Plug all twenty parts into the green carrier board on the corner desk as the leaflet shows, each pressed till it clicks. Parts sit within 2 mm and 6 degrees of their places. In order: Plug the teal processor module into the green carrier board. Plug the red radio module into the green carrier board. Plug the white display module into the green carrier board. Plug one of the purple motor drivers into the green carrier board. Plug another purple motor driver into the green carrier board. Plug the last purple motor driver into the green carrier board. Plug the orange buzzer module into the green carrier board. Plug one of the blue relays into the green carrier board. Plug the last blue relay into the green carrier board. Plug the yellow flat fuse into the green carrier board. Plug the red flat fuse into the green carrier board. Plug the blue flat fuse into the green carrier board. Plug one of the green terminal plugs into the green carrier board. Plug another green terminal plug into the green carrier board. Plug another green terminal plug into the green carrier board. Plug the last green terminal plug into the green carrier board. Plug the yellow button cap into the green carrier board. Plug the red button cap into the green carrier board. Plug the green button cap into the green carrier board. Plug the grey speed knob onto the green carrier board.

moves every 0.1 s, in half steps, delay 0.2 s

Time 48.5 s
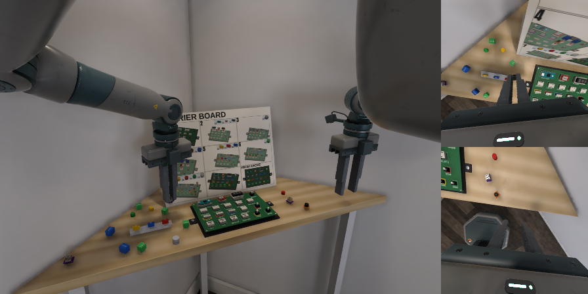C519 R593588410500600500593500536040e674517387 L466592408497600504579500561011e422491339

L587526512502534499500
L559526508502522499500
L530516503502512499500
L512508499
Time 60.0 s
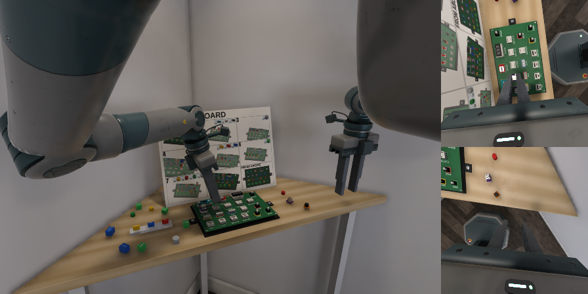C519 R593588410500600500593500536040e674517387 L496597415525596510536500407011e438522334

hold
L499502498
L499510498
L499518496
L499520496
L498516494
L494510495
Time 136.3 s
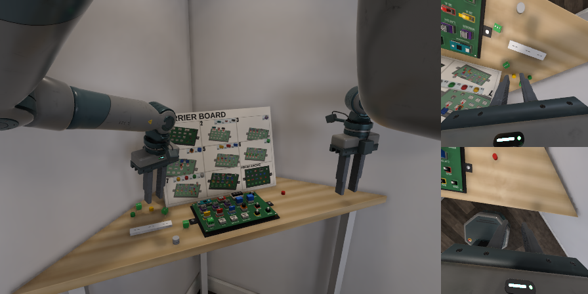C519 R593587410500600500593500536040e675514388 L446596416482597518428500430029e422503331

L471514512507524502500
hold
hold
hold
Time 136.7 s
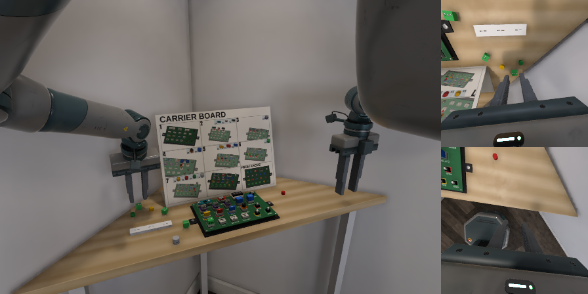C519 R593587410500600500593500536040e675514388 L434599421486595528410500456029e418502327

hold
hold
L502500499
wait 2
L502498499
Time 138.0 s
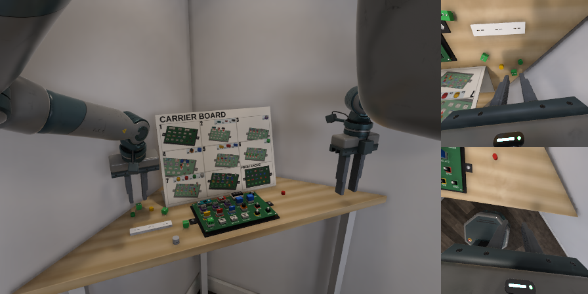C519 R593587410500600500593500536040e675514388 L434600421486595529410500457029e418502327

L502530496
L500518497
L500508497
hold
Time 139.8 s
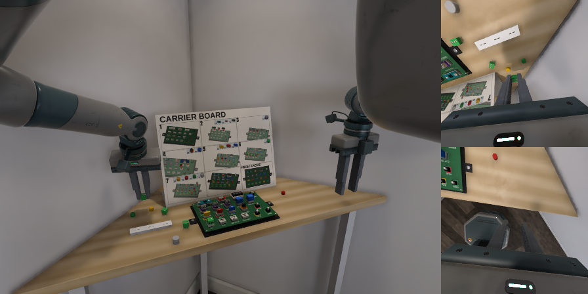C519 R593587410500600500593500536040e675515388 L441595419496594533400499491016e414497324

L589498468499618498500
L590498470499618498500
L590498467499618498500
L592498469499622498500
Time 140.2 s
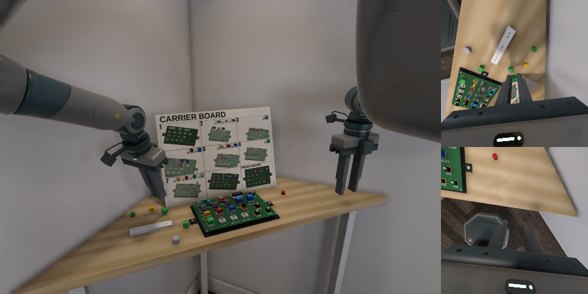C519 R593587410500600500593500536040e675515388 L455592414517595527417499556016e413493324

L592498469500622500500
L592498469500624500500
L592496466500624500500
L592496466500624500500
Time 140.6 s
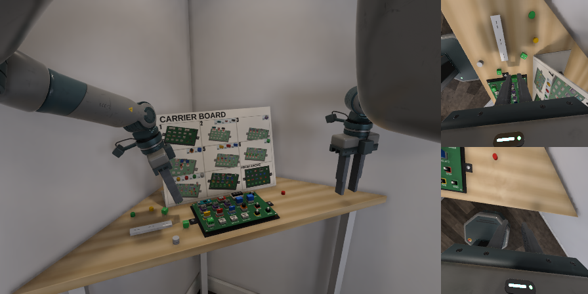C519 R593587410500600500593500536040e675515388 L471593409531595509472500596016e418493332

L592498466500624500500e578502587
L589500468500622500500
L583508470498614501500
L571516474498604501500
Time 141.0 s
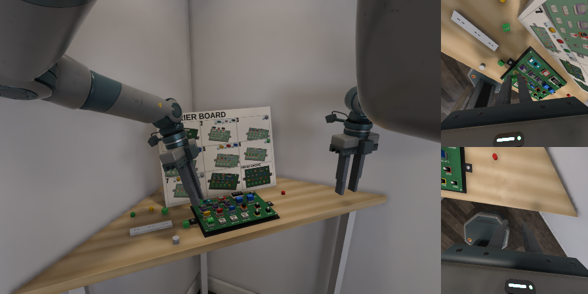C519 R593587411500600500593500536040e675515388 L486593404529595487543500590016e428495344

L553524480500580500500
L536524485500556500500
L517518490500532500500
L508508494
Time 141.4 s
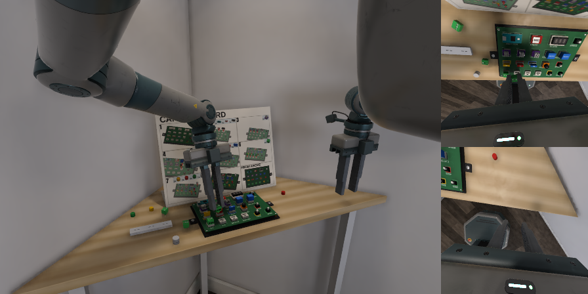C519 R593588411500600500593500536040e675514388 L499595400516595472587500549016e441496357

hold
hold
hold
hold
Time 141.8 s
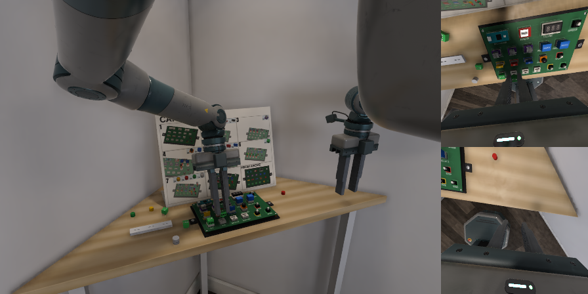C519 R593587410500600500593500536040e675514388 L501597399511595470593500536016e445497359

hold
L498498497
hold
hold
L498498497
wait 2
L499506498
L499514498
L498520497
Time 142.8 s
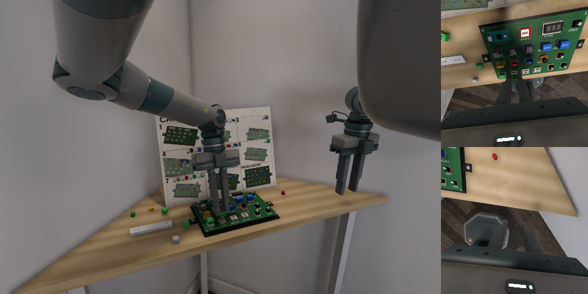C519 R593587411500600500593500536040e675514388 L501597399512595470593500536016e445497359

L498520497
L495516494
L492512493
L494510492
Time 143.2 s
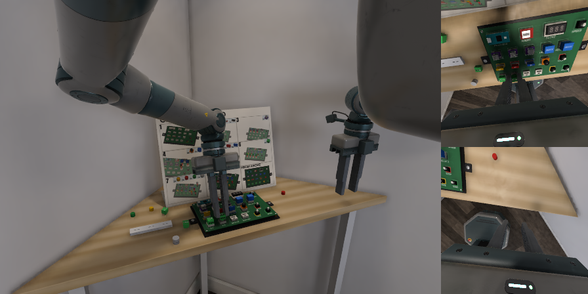C519 R593587411500600500593500536040e675514388 L501600399512595469593500536016e446499359

L497510492
L502510496
L508512497
L505514496
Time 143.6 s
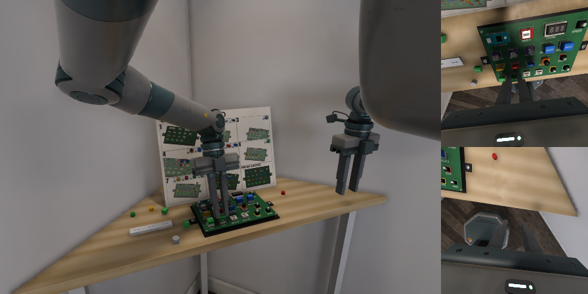C519 R593587410500600500593500536040e675514388 L501601399512595470593500536016e446499358

L502514493
L500512493
L500512493
hold
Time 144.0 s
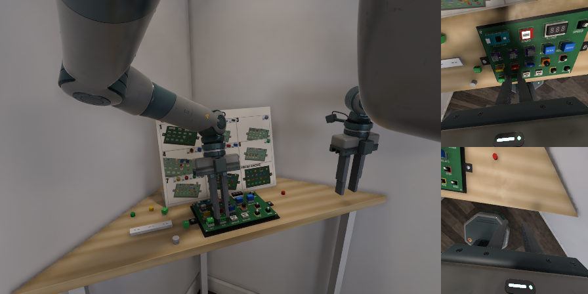C519 R593588410500600500593500536040e675515388 L501602399511595469593501536016e447500359

hold
L498502494
L499498496500500500510
L499498496500500500508
hold
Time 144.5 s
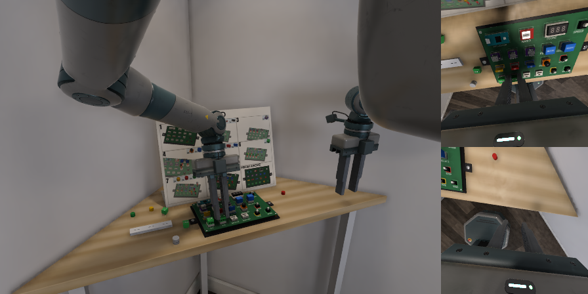C519 R593587411500600500593500536040e675515388 L501602399512595470593500536016e447500359

L498496497
L498494497
L499480498
L497468500
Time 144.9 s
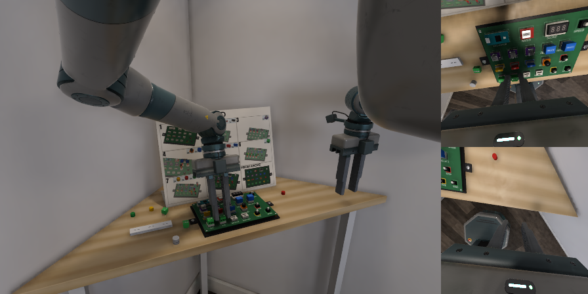C519 R593587411500600500593500536040e675514388 L501602399511595470593500536024e447500358

L490462503503504500500
L476466505506510501500
L452478513510522503500
L427488523515532504503
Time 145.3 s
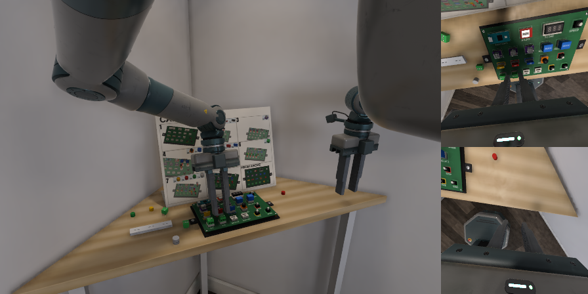C519 R593587411500600500593500536040e675514388 L500597399511595470594500535024e445497358

L398496531521542504500
L377498540525550504500
L365496547527554502500
L362498546528556501500
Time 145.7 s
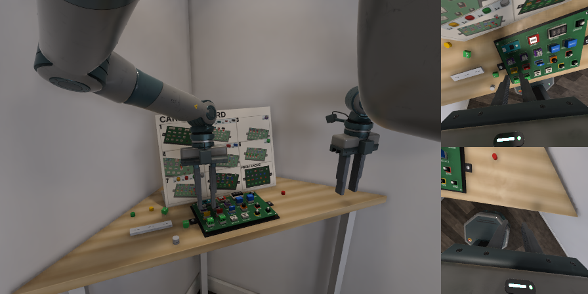C519 R593587411500600500593500536040e675514388 L488595403504597478599500517027e440493357

L374508542527552500500
L391518535523546498500
L419526526519536498500
L445526517513524498500
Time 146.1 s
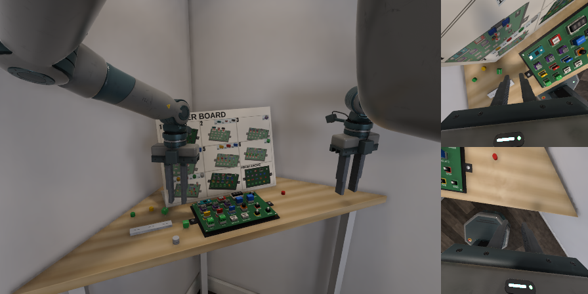C519 R593587410500600500593500536040e675514388 L465596411499600493599500485027e431490350

L472518509
hold
hold
hold
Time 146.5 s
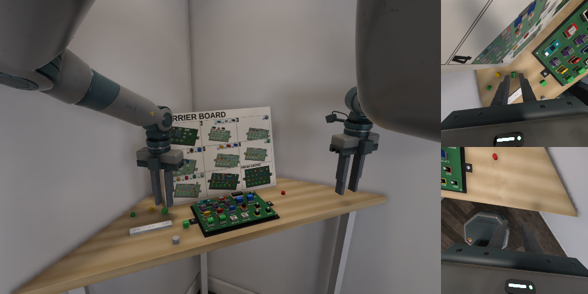C519 R593587410500600500593500536040e675514388 L456600414500600499596499472027e427491345

hold
hold
hold
L502498499
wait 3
L500502497
L500516497
L500528497
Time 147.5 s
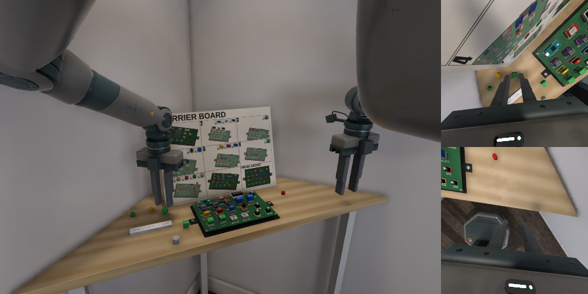C519 R593587410500600500593500536040e675514388 L456600414500600500596500472027e427491345

L500534497
L500528497
L500518497
hold
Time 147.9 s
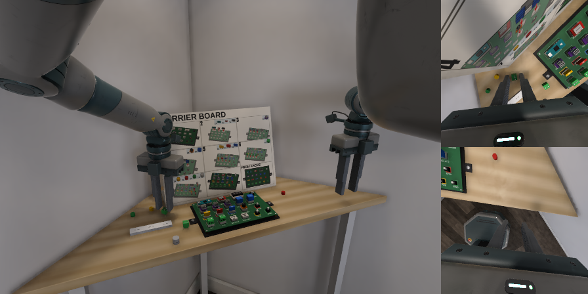C519 R593587410500600500593500536040e675514388 L456605414500600500596500472027e428494346

hold
L500498497501500502473
hold
hold
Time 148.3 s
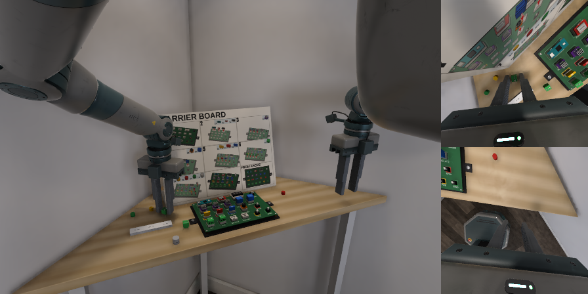C519 R593587410500600500593500536040e675514388 L456607414500600500596500472026e429495346

L499498498
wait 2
L508482497500488500500e502486509
L520462493500476500500e495476506
L540436490500450500500
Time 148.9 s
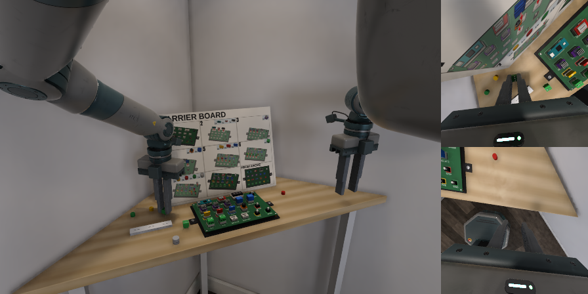C519 R593587410500600500593500536040e675514388 L456607414500600500596500472014e429495346

L558424484499428498500
L579434478499406498500e497514490
L592456476499392498500e512570476
L598482471500382500500e528602474
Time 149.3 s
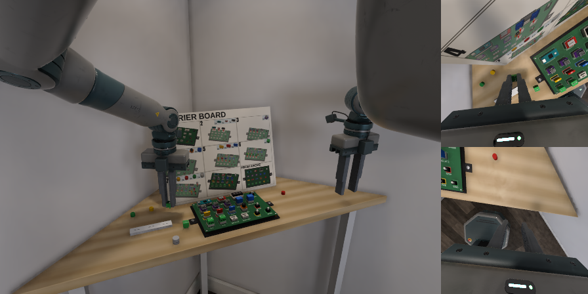C519 R593587411500600500593500536040e675514388 L462598413499600500600501495014e427490346

L600492473500378500500e538590487
L602498473500378500500
L605500473502378499500
L607500472502378499500
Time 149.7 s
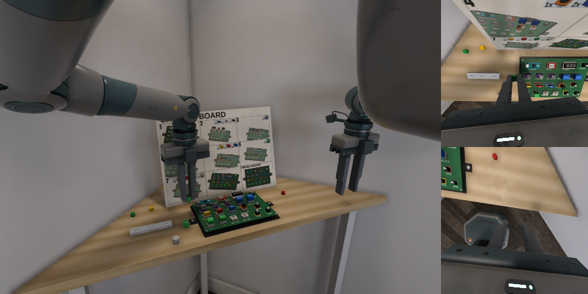C519 R593587410500600500593500536040e675514388 L478593409500600500582500557014e430502343

L608500471500376500500
L600506473500382500500
L588516477500392500500
L566526481500414500500
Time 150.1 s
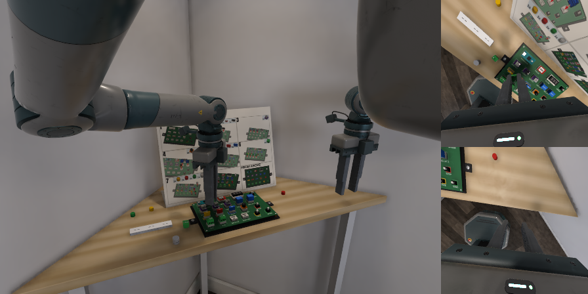C519 R593587411500600500593500536040e675514388 L495593405500600500525500597014e438511344

L546528485502438499500
L526522491502464499500
hold
L503502498500494500500
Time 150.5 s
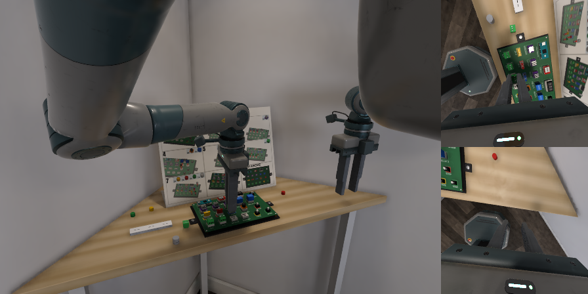C519 R593588411500600500593500536040e675514388 L508597402500600499471500596014e447520344

L500498497
hold
hold
hold
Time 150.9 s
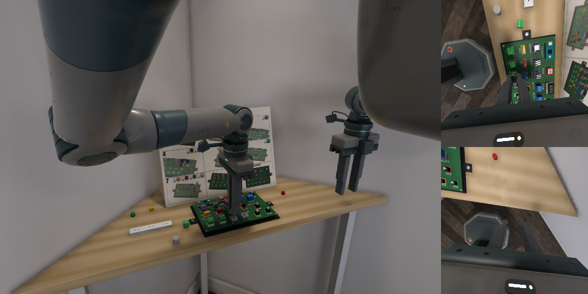C519 R593587410500600500593500536040e675514388 L510598402500600500464500593014e448522344

hold
L496498498
hold
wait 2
L500506497
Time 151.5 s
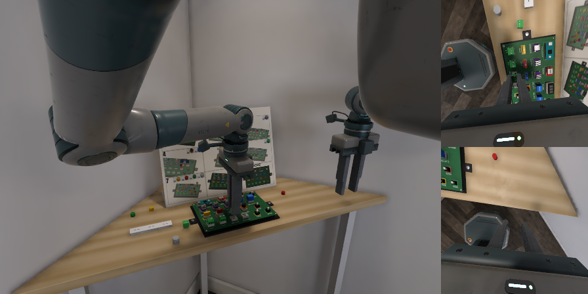C519 R593587411500600500593500536040e675514388 L510598402500600500464500593014e448522344

L500514497
L499520496
L499520496
L495514494
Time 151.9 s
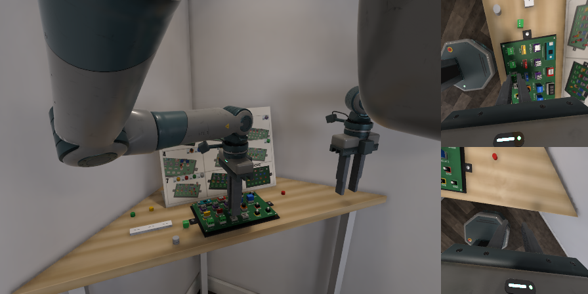C519 R593587411500600500593500536040e675514388 L510600402500600500464500593014e448522344

L493512490
hold
L497510492
L504510495
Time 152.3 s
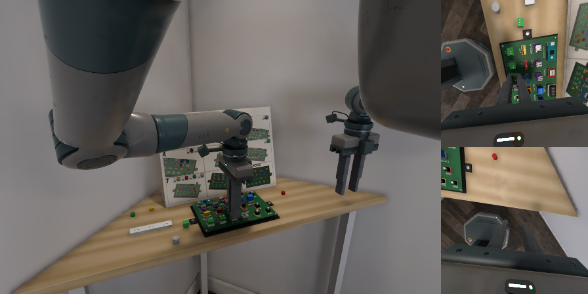C519 R593587411500600500593500536040e675514388 L510601402500600501464499593014e448523343

L508510497
L506514495
L502514493
L500512493
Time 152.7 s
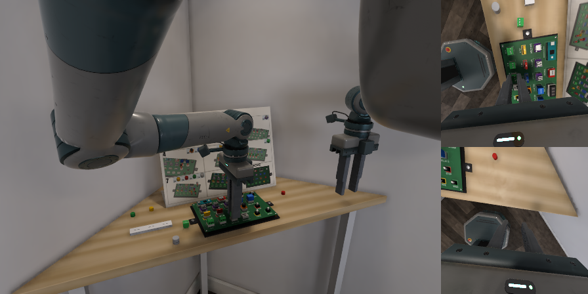C519 R593587410500600500593500536040e675514388 L510602402499600500464499593014e449523343

hold
hold
hold
L500502493
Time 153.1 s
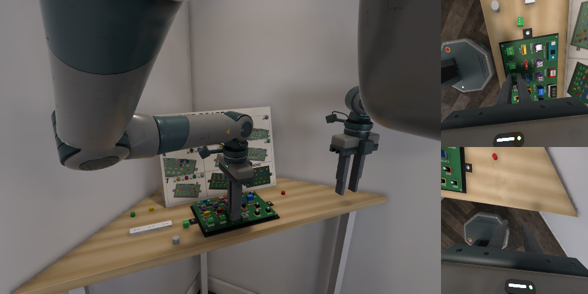C519 R593587411500600500593500536040e675514388 L510603402500600500464499593014e449523343

L499498496499500498510
L499496496500500500508
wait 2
L498494497
L498482497
